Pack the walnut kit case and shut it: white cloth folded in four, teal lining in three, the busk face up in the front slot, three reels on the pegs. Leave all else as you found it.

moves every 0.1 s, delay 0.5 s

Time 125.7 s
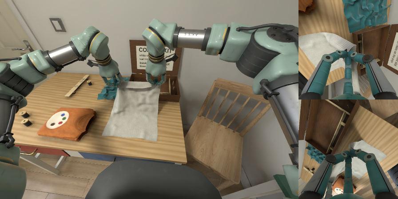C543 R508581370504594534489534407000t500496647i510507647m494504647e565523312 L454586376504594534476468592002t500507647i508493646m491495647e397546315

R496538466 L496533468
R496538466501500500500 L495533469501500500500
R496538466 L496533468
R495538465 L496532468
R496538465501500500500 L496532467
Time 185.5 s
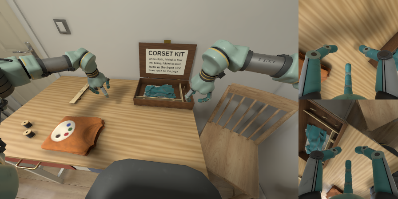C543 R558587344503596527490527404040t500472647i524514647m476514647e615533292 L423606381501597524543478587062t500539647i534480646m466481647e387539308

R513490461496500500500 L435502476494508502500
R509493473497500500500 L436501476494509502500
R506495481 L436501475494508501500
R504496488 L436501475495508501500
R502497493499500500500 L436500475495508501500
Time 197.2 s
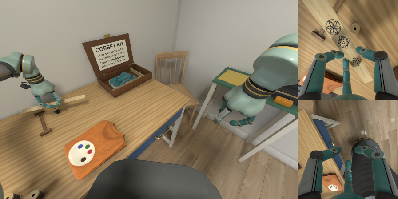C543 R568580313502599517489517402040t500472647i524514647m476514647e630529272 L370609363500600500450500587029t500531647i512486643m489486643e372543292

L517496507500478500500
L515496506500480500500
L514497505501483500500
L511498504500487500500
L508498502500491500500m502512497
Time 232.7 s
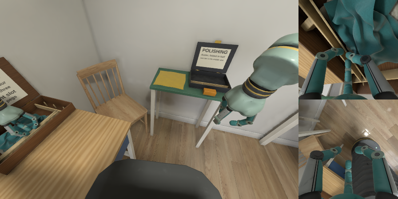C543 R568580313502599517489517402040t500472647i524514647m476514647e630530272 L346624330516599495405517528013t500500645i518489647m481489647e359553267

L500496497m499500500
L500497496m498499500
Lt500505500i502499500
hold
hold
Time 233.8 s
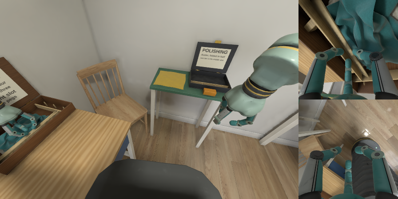C543 R568580313502599517489517402040t500472647i524514647m476514647e630530272 L345623329520598494406521528026t500521647i519489646m482490647e359553268

L501503499
L501502499
L501501498
L501502499
L501502499
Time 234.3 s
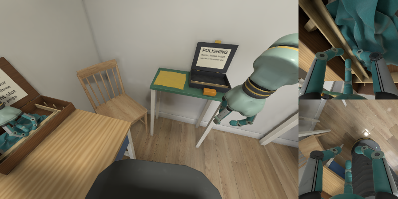C543 R568580313502599517489517402040t500472647i524514647m476514647e630530272 L346625329525596492408527528026t500521647i519489646m482490647e361554271

L501502499
L501502499
hold
hold
hold
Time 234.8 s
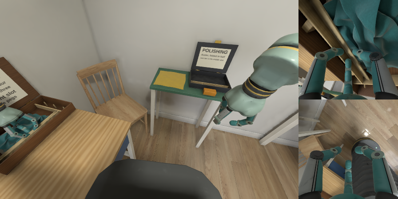C543 R568580313502598517489517402040t500472647i524514647m476514647e630530272 L346627329526596492408528528026t500521647i519489646m482490647e361555272

Li500500501
L501499499
L500500499m499499500
hold
L500501499
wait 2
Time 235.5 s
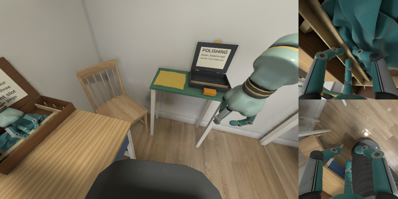C543 R568580313502599517489517402040t500472647i524514647m476514647e630530272 L346628329526596492408528528026t500521647i519490647m482490647e361555272

Lt500501500
Lm501500500
hold
hold
Lt500497500
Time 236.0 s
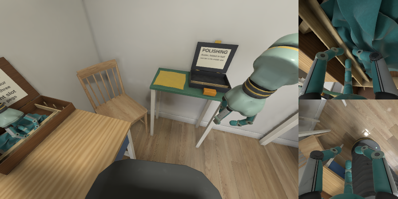C543 R568580313502599517489517402040t500472647i524514647m476514647e630530272 L345628329526596492408528528026t500521646i519489647m482490647e361555273

hold
Lt500497500
Lt500497500
Lt500497500
Lt500496500
Lt500496500
Lt500496500
Lt500496500
Lt500496500
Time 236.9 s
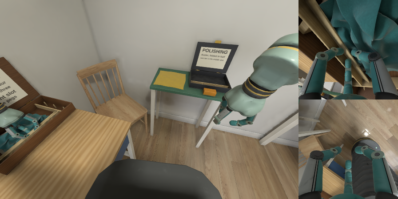C543 R568580313502599517489517402040t500472647i524514647m476514647e630530272 L345629329526596492408528528023t500517646i519489647m482490647e361555273

Lt500496500
Lt500496500
hold
hold
L501498499
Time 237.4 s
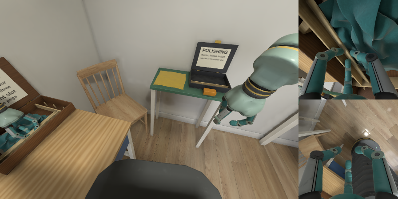C543 R568580313502598517489517402040t500472647i524514647m476514647e630530272 L345628329527596492408528528021t500513647i519489647m482489647e361555273

hold
L501497499
L501496499
L500495499
Lt500491495
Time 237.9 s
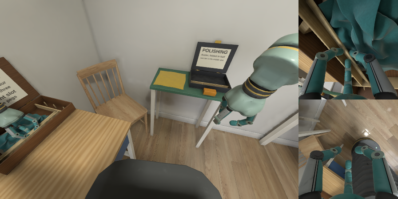C543 R568580313502599517489517402040t500472647i524514647m476514647e630530272 L345628329527596492408528528020t500512648i519489647m482489647e361555273

hold
hold
Lt500494497
hold
Lt500502501i498503499
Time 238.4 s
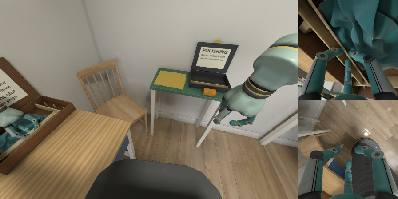C543 R568580313502599517489517402040t500472647i524514647m476514647e630530272 L345628330527596492408528528018t500509647i519489647m482489647e361555273

Lt500504502i495505499
hold
hold
Li495504500
hold
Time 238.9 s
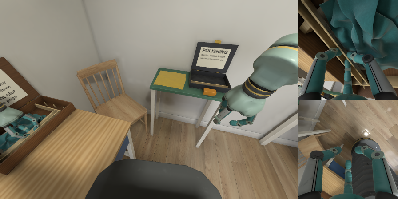C543 R568580313502599517489517402040t500472647i524514647m476514647e630530272 L345627330526596492408528528017t500506645i518488647m482488647e361555273

Li495504500
Li494505499
Li494505499
Li494506498
Li494506498
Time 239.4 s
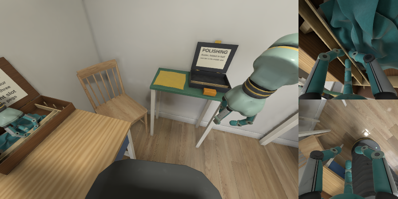C543 R568580313502599517489517402040t500472647i524514647m476514647e630530272 L345627330526596492408528528015t500510647i513491648m482489647e361555273

Li494506498
Li494506498
Li494507498
Lt500498499i494507498
Lt500497498i497506497m501501499
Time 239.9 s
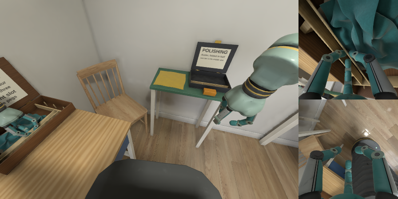C543 R568580313502599517489517402040t500472647i524514647m476514647e630530272 L345627330527596492408528528013t500510647i508492648m482489647e361555273

Lt500492496i492508494m506504497
Lt500489495i488511491m511507495
Lt500488494i487512490m512507494
Lm508505496
L502498499
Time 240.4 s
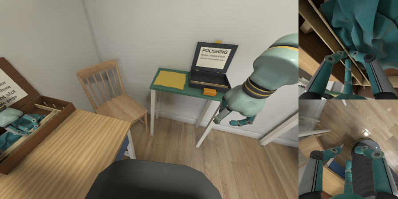C543 R568580313502598517489517402040t500472647i524514647m476514647e630530272 L345627330527596492408528528011t500511648i505493649m482489647e361555273

hold
L502499499
L502499499
hold
hold
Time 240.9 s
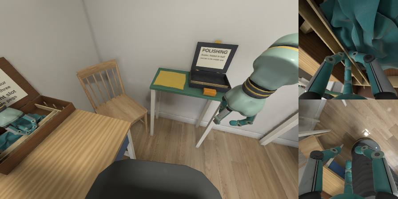C543 R568580313502599517489517402040t500472647i524514647m476514647e630530272 L345627330527596492408528528003t500509646i501493646m489493643e361555273

L502499499
hold
hold
hold
Lt500499500i503498500m495498502
Lt500499500
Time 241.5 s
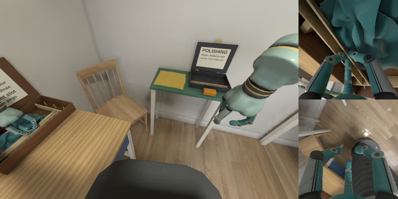C543 R568580313502598517489517402040t500472647i524514647m476514647e630530272 L346627329526596492408528528003t500509646i501494646m489493643e361555273

Lt500499500
Lt500499499i504500500m496499502
Li504501500m497499502
Li505501500
hold
hold
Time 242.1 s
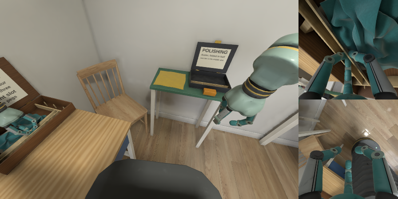C543 R568580313502599517489517402040t500472647i524514647m476514647e630530272 L346628329526596492408528528007t500509647i503491646m486491645e361555272

hold
Lt500489494i505495503m501500500
Li505493503
Li505493502
Lm502502499
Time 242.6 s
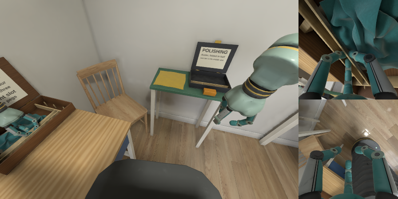C543 R568580313502599517489517402040t500472647i524514647m476514647e630530272 L346628329526596492408528528011t500509646i508491646m483490647e361555272

Lm502504498
Li506497502m502506498
hold
hold
hold
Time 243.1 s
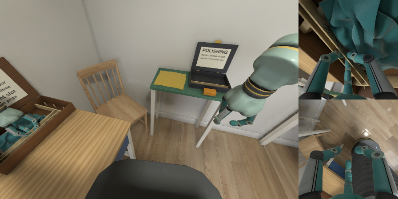C543 R569580313502599517489517402040t500472647i524514647m476514647e630530272 L346628329526596492408528528011t500504644i509487647m483488647e361555272

L501497498
L501496498
L500495498
L500494497
L500492497i500502500m500502500
L501491497i499504499m500503500
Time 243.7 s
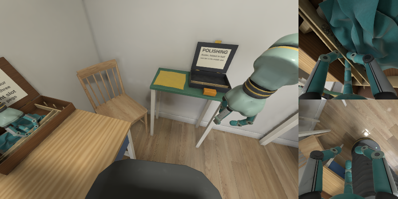C543 R569580313502599517489517402040t500472647i524514647m476514647e630530272 L346628329526596492408528528011t500504644i511487647m483489647e361555272

L501490498i498505499m501504500
L501491498i498506498m501506499
L501492499i497507498m502507498
L501495499i497507498m503507498
hold
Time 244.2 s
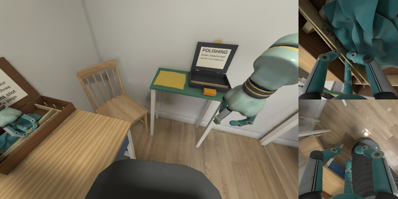C543 R569580313502599517489517402040t500472647i524514647m476514647e630530272 L345625329526596492408528528012t500503643i513486648m483489647e361554272

hold
hold
L502493500501500501500
L503488500502501502500
L505484500502502503500
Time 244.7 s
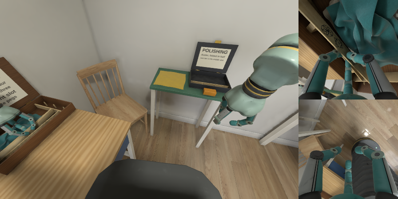C543 R568580313502599517489517402040t500472647i524514647m476514647e630530272 L345623329526596492408528528011t500504644i512487648m483491647e360554271

L507483499502503505500
L509485497503504508500
L511487496503504511500
L513491494503504512500
L515494495503503511500
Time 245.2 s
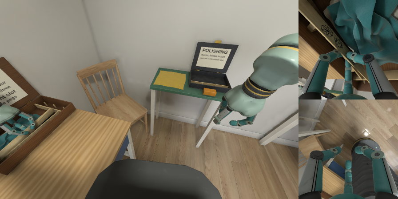C543 R568580313502599517489517402040t500472647i524514647m476514647e630530272 L346621329525597493408525529011t500504644i512487648m483491647e360553269

L516497494503503511500
L516499494503502510500
L517499494503502510500
L515498495503502509500
L511498497502502507500
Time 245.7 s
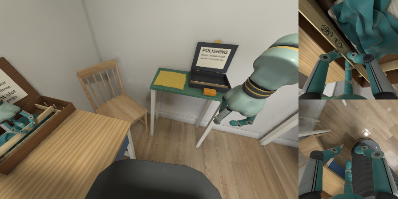C543 R568580313502599517489517402040t500472647i524514647m476514647e630530272 L350617328510599496407511535011t500504644i512487648m483491647e357553261

hold
hold
hold
hold
L501500498
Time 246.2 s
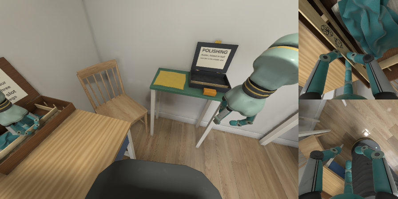C543 R568580313502599517489517402040t500472647i524514647m476514647e630530272 L355617326495600501408495539011t500504644i512487648m483491647e356553255

L501502498500501500500
L500504497
L500505498500502500500
L499504498
L500503499
L500503499
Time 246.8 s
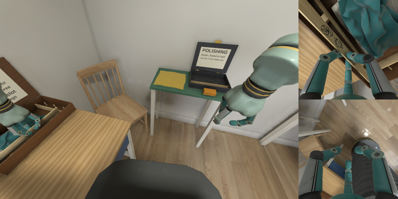C543 R568580313502599517489517402040t500472647i524514647m476514647e630530272 L356617326495600501408495539011t500504644i512487648m483491647e356553255

L500503499
L500503499
L500502499
L500502499
L500501499
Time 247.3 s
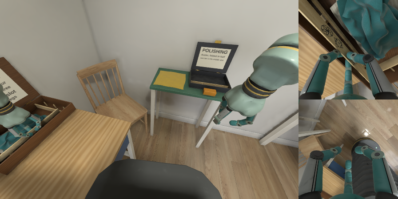C543 R568580313502599517489517402040t500472647i524514647m476514647e630530272 L355620326495600500409495540011t500504644i512488648m483491647e356553255

L501498499
hold
hold
hold
hold
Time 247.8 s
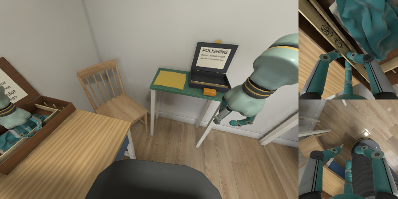C543 R568580313502598517489517402040t500472647i524514647m476514647e630530273 L355621326495600501409495540011t500504644i512487648m483491647e356554256

hold
L501498499500500503500
L501498499501500505500
L501499499502500507500
L502499499502500507500
hold
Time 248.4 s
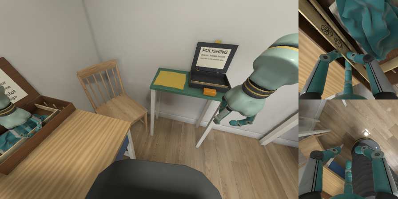C543 R568580313502599517489517402040t500472647i524514647m476514647e630530272 L355621326495600501409495540011t500504644i512488648m483491647e356554255

hold
hold
hold
hold
Lt500504500i503498500m497498500
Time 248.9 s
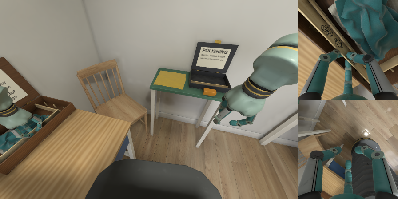C543 R568580313502599517489517402040t500472647i524514647m476514647e630530272 L355621326487599502409487540011t500504644i512488648m483491647e356554255

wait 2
Lt500504500i504498500m497498500
Lt500504500i502499500
Li501500500m497498501
Li499501500m498498501
Lm500499501
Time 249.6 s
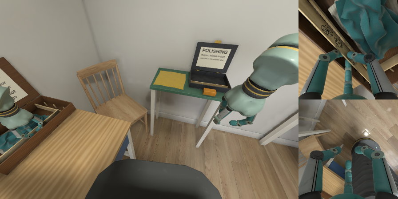C543 R568580313502599517489517402040t500472647i524514647m476514647e630530272 L355621326486599502410486540016t500507644i514486648m482490647e356554255

Lm502499501
Lm504499500
Lm504499500
Lm504499500
Lm501498500
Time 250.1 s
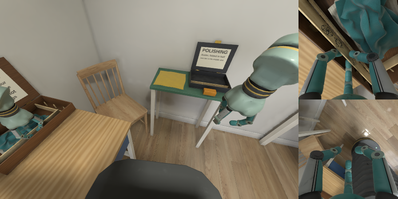C543 R568580313502599517489517402040t500472647i524514647m476514647e630530272 L355621326486599502409486540020t500512644i515486648m481490647e356554255

Lm499498500
L500498499499500497500m496499500
L500498499498500493500m496500499
L500497500497500490500m495501500
L501497500497500489500m497501500
L501497499497500489500t500500501i501500500m500500501
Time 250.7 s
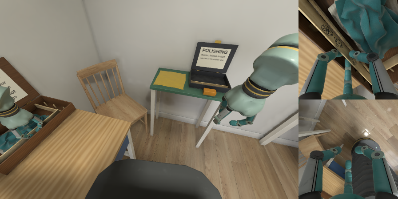C543 R568580313502599517489517402040t500472647i524514647m476514647e630530272 L355621326486599502409486540018t500512644i515486648m484490647e356554255

L501497499497500489500t500501501i502501500m501499500
L501496499497500490500t500502502
L502495499498500492500i503502499
L502494499499500495500t500502501m500499500
L502494499499500497500t500502501i502501499
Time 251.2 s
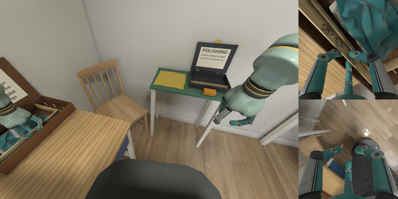C543 R568580313502599517489517402040t500472647i524514647m476514647e630530272 L355621326499600498409500541020t500512644i515486648m480491647e356553257

L502494499i502501500m499499500
L502494498
L501493498
L501492498
L501491499
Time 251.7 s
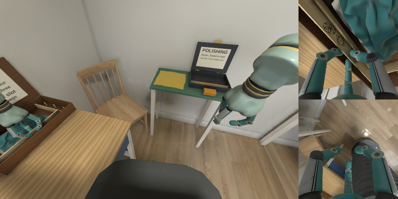C543 R568580313502599517489517402040t500472647i524514647m476514647e630530272 L356619326510599495409512540023t500515646i518488647m481489647e357553259

L500489499501500502500
L499484500502500504500
L498480500502500506500
L498483500502500505500
hold
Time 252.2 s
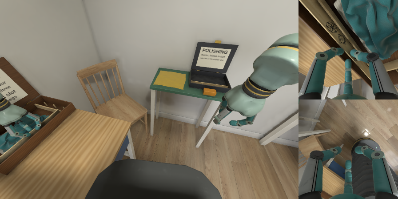C543 R568580313502599517489517402040t500472647i524514647m476514647e630530272 L356617326511599495409512540024t500515646i519489647m480489647e357553259

hold
hold
L501487497501495502500t500508500
L499477494501490504500t500516500i508495500m493496500
L492473487502484505500t500517500i510494500m490494500
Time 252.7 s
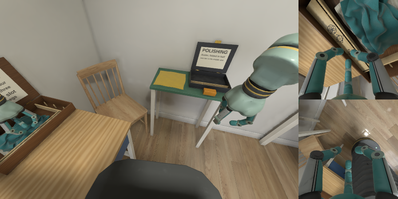C543 R568580313502599517489517402040t500472647i524514647m476514647e630530272 L355612326505600497409505540024t500515646i519489647m480489647e356552257

L484478480502480504500t500512500
L476488474501478502500m495497500
L472495472500477501500
L469500471500477500500
L469502470500476500500
L468503469500476500500e500507480
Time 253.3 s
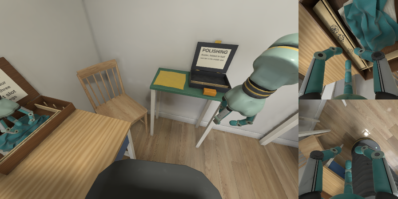C543 R568580313502599517489517402040t500472647i524514647m476514647e630530272 L353605324501600499404501529045t500531647i526485647m474485647e356552253

L468503469500477500500e500508481
L468503469500477500500
L468502469500477500500
L468503469499477501500
L468503469499477501500
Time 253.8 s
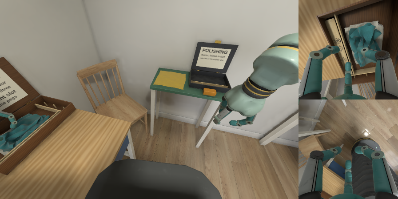C543 R568580313502599517489517402040t500472647i524514647m476514647e630530272 L341604312500600500400500495052t500534647i529483647m471483647e355554243

L469503469500477501500
L468502469500476500500
L468502469500476500500e501506494
L468502469500477500500e501506496
L470503471500478501500e500504498
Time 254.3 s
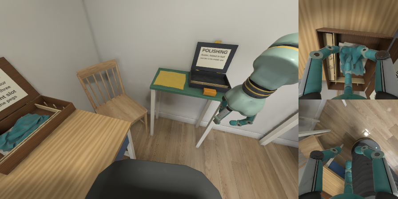C543 R569580313502598517489517402040t500472647i524514647m476514647e630530273 L327606300500600500408500461052t500534647i529483647m471483647e355556236

L473502473500480501500
L479502479500484501500
L486500484500489500500
L493499491
L497498496
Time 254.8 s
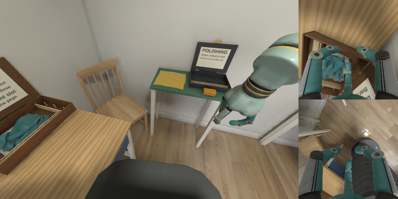C543 R569580313502599517489517402040t500472647i524514647m476514647e630530273 L312608287501600500427500432052t500534647i529483647m471483647e355558232

hold
L500498499500500501500
L501499499
hold
hold
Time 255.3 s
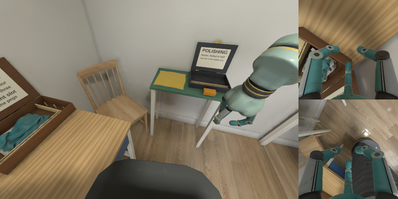C543 R569580313502599517489517402040t500472647i524514647m476514647e630530273 L305609280501600500441500419052t500534647i529483647m471483647e355558232

L501498499 B499500501
B491500507
B476500519
B460499532
B449499540
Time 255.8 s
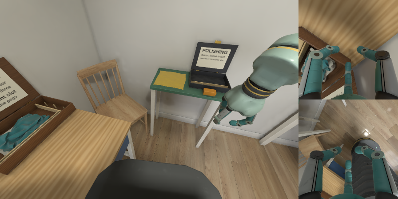C543 R569580313502599517489517402040t500472647i524514647m476514647e630530273 L305609280500600500441500419052t500534647i529483647m471483647e355558232

B444499543
B447499541
B457499534
B474499522
hold
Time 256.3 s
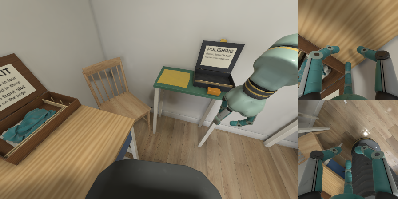C543 R568580311502599517489517402040t500472647i524514647m476514647e629529269 L304609278500600499441499419052t500534647i529483647m471483647e355558223

hold
hold
hold
hold
hold
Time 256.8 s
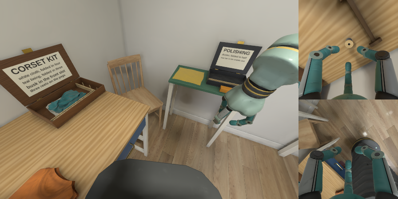C542 R569580314502598518489518402040t500472647i524514647m476514647e631530275 L305609281500600500441500419052t500534647i529483647m471483647e356558235

hold
hold
hold
hold
hold
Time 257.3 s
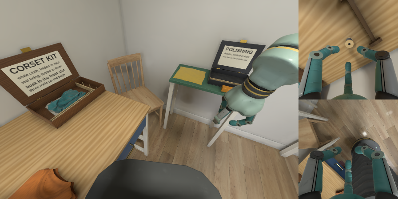C543 R569580313502598517489517402040t500472647i524514647m476514647e630530272 L305609280500600500441500419052t500534647i529483647m471483647e356558231

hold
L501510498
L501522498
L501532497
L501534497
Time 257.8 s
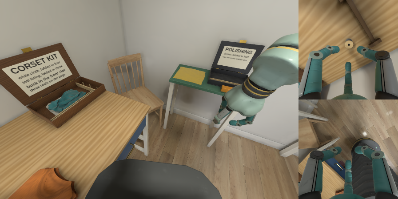C543 R569580313502599517489517402040t500472647i524514647m476514647e630530272 L305609280500600500441500419052t500534647i529483647m471483647e355558232

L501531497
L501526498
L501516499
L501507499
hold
